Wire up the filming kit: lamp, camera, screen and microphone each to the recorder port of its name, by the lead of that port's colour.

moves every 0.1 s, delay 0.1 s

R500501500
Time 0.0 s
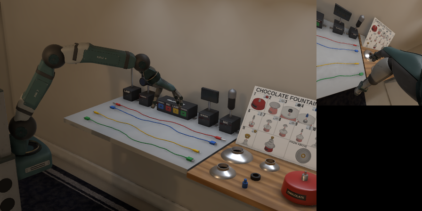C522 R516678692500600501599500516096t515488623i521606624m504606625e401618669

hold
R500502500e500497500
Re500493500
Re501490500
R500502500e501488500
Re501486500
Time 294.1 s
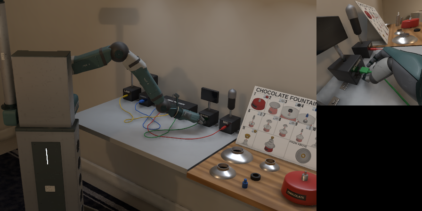C522 R563730767553559561576500435013t515527624i516567625m506543574e459633746

Rt500503500i500495500
Rt500503500i501494500
Rt500499500i500496500
Rt500505499i501494498m500501499
Rt501511497i502489496m500500497
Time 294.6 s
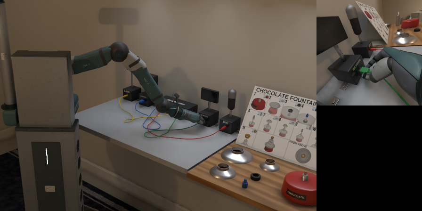C522 R563730767553559561576500435008t515529624i515561626m506543574e459633746

Rt501517495i502486494m500500497
Ri502487495m500500497
Rt501516495i502486495m500500497
Rm500500497
Rm500500497
hold
R501501501t502523492i504478491m500500497
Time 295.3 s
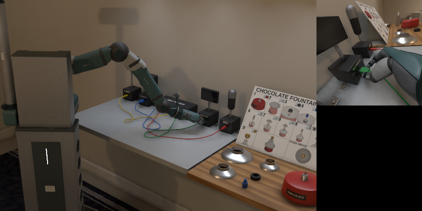C522 R564730767553559561576500435006t515530624i516560625m506544569e459633746

R503500504500499500500t504530487i506471486m500500497
R504499506t504531487m500500497
R504499508i506470486m500500497
R505500508m500501498
Rt506529488i506470485
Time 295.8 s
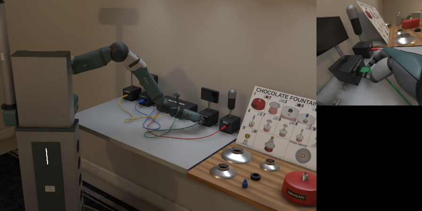C522 R564729768553559561576500435005t513532623i516560625m507544564e459633747

R504501507
R503501507500499499500
hold
hold
R503501508
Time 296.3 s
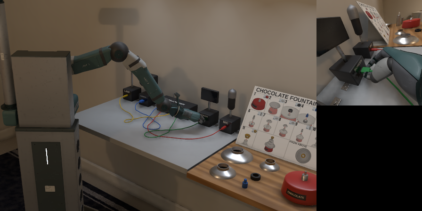C522 R564729768553559561576500435005t512533623i515561625m507545563e459633747

R502501509
hold
hold
hold
R504502510499498500500
R504502512
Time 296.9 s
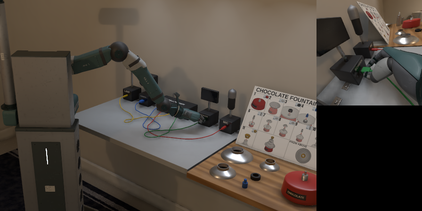C522 R564729768552559562576500435005t512534623i515562626m507545563e459633747

R504502512
hold
hold
hold
R504503512
R505503514
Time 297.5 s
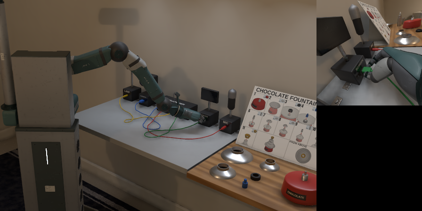C522 R564729769552559562577500436004t511534622i515563626m507545563e459633747

hold
R500503509500499500500t503526489
hold
hold
R501503503500500500500t503523491i506468486
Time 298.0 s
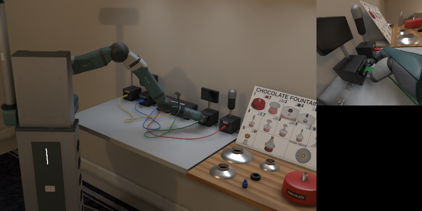C522 R565729771552559562577499436004t514535623i515563626m507545563e459634748

R502503498t502519492i505471488
R502503498t502518494i504474490
R501503500500500500500t502517494i503477491
R502500502t500516495i497480492
Rt505514496
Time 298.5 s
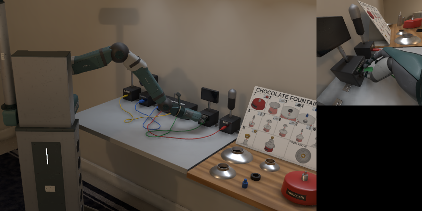C522 R566729770552559562577499436000t510535622i521557625m507545563e460634747

Rt508513496i501484494
R498505501t509511497i501488495m500500501
R497502502t508501500i500500499m500500502
R496500503t507490501i498511500m500499506
R497500503t504487502i498514501m500499509
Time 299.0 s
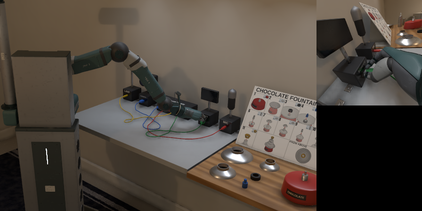C522 R566728770552559562577499436002t513535623i517559625m507545565e459634748

R498499503t501487501i498513501
Rt500494500m500500505
R500500501500500500500t500498500i500502500
hold
R500501500
R498504496t500498500i500502500
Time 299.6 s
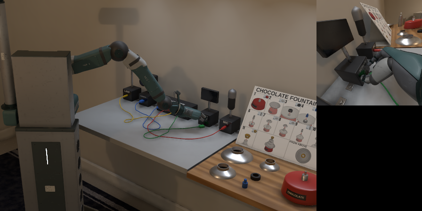C522 R565727771552559562577499436022t515521624i515573626m507544574e459633748

R496509490499501500500
R495513487498501500500i500501500
R495513487498501500500
R496510490
hold
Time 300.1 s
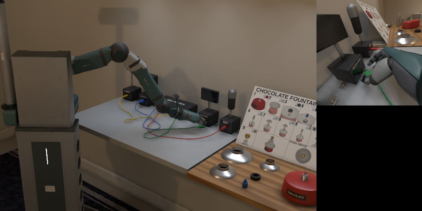C522 R563731766553560560576498435024t515520624i515574626m507544574e460634746

R499502498
hold
hold
hold
R503504503
R506507505
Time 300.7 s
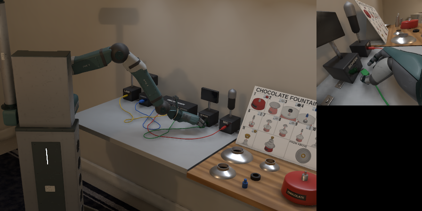C522 R563732765553560560576498435024t515520624i515574626m507544574e460634746

R505510504500499500500
R503510502
R500508500
R500504500
hold
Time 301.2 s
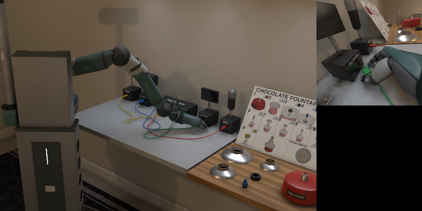C522 R565736767552560560577498436024t515520624i515574626m507544574e461638746

hold
Rt500505500i500494500
hold
Ri500494500
Rt499504500i500494500
Ri500494500
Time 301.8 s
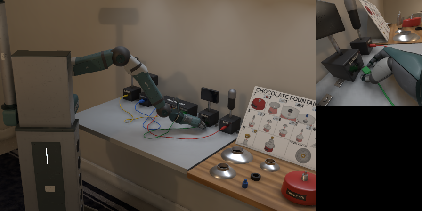C522 R564736767552560560577498436017t516524624i515568626m507544574e461638746

Rt499504500i500494500
Rt499504500i500493500
Rt499505500i500495500
Rt500503499i501496498
Rt500507498i501492497m500500497
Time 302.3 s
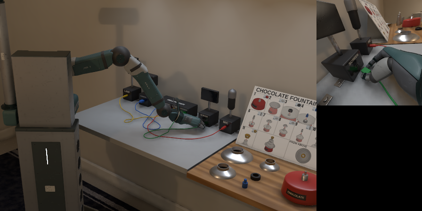C522 R564736767552560560576498436011t516527625i515562626m507544574e461638746

Rt500505499i501495498
Rm500500497
Rm500500497
Rm500500497
Rm500500497
hold
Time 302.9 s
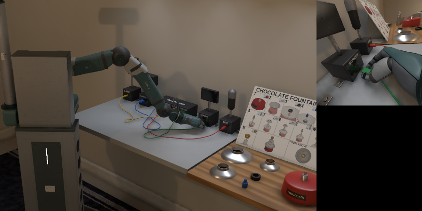C522 R564736767552560560576498436010t516528624i516560625m507544569e461638746

hold
R495499503
R490497506500499500500
R487497510500498500500
R486499512500498500500
R486501514500497500500
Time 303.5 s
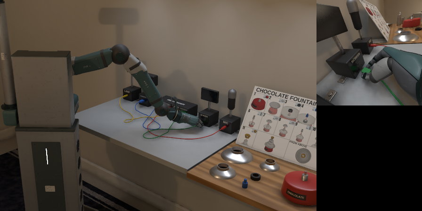C522 R561735769552560561577498437010t516528624i516560625m507544568e460636747

R486501515500497500500
R487501514500497500500
R490501511
R494501507
hold
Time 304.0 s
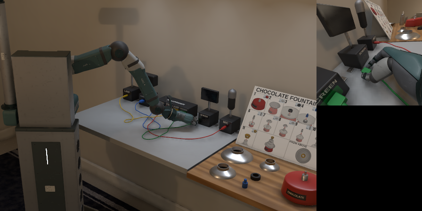C522 R555735775549560563580497440010t516528624i516560625m507544568e459633750

R499501501
hold
R500501501
R503502503500499500500
R505502504
R506503504
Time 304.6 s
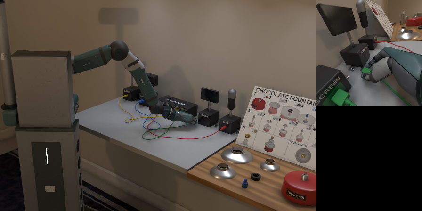C522 R554735776549560563580498440010t516528624i516560625m507544568e459633751

R505504503
Rt501505498
hold
hold
hold
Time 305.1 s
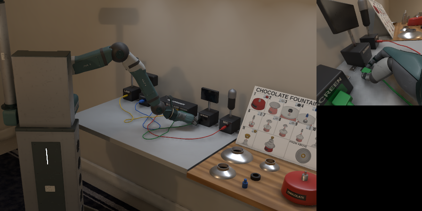C522 R556736778548560563581498441009t516528624i516560625m507544568e459635752

R502501500t500503500i500497500
R504501500t500501500i500499500
R505501500t500499500i500501500
R505501499t500497500i500503500
R505501499t500497500i500504500
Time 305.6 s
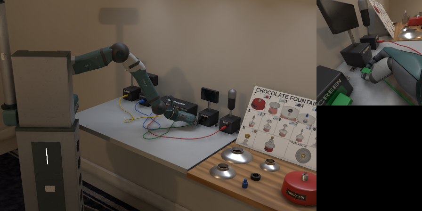C522 R557736778548560563581498441010t516527624i516561626m507544568e459636751

R505501500
R504501501
Ri499506501
Ri499507501
Ri499508501
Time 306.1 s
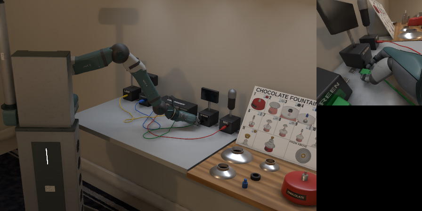C522 R558736777548561563580498440014t516523624i516560624m507544568e460636751

Rt500499499i499510501
R500501500500500500500i500510501
R498501499500500501500
R496501499500500502500i500505501
R495501499i500499500
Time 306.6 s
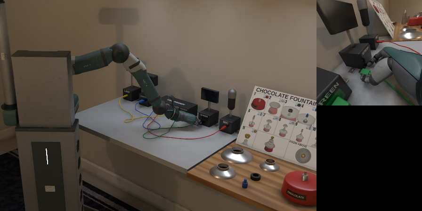C522 R558736777548561563580498440020t516522623i515571625m507544568e460636751

Rt500500501i500495500
Rt500502501i500498500m500500503
Rm500500504
Rm500500502
Rm500500502
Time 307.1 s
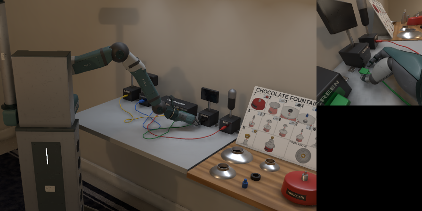C522 R557736776548561563580499440018t516524624i515569626m507544571e459635751

hold
Rt499504500i500494500m499500504
hold
Rt499499500i500494500
Ri500494500
Ri500494500
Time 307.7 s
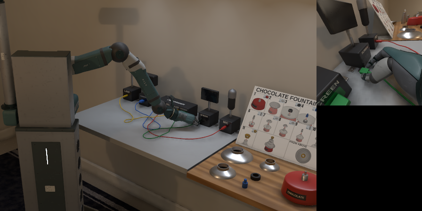C522 R557736777548561563580499440013t516526624i515564626m506544574e459635751

Ri501494500
Ri501494500
Ri501493499
Rt500503500i500496499m500500499
Rt500509498i501494497m500500498
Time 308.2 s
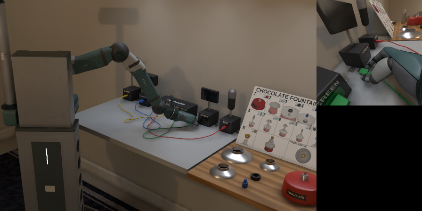C522 R557736776548561563580499440012t515523624i516556626m506544575e459635751

Rt501514497i502491496m500500497
Rt500511498i501492497m500500497
Rt500506499i501495498m500500497
Rm500500497
Rm500500497
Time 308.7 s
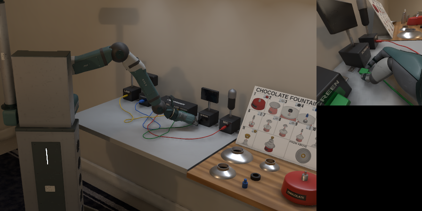C522 R557736776548561563580499440010t516525624i516556625m506544571e459635751

Rm500500497
hold
R501501499m500500497
R502500497
R503499497500500500500
hold
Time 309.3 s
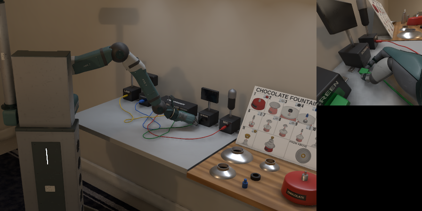C522 R557736776548562563580499440010t516525624i517556625m506544566e459635751

R501500499500500500500
Rt501508498i501493498m500501499
Rt501510498i501492497m500501498
R499500501t502515497i502488496
R496498503t502510498i501492497
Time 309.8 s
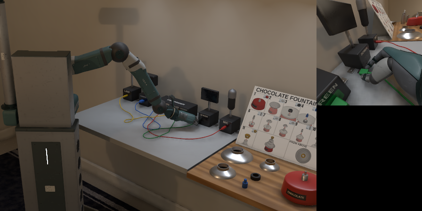C522 R558736776548562563580499440010t515525624i517555625m506545564e459635751

R493496501t501508499i500493498
R489495495
R488493490500501500500m500500499
R488493487500502500500
R494494485502503500500
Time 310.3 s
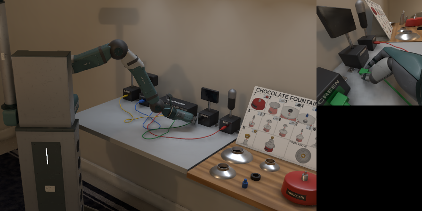C522 R554733774548562562580499439010t515526624i516556626m506545563e458630750

R504495483504505500500
R514496483505506499500
R518497483505506499500
R517498487505505499500
R514499491504504499500
